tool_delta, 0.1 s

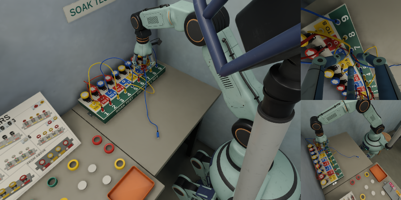R -50 668 813, -1 100 1, -6 1 -100, 35, tips 0 -26 146, 21 12 146, -23 13 146. Base. Camera 781, -2 76 65, 100 3 0

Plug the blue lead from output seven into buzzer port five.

R500500498500500500501t500500500i500500500m501500499 B500500500
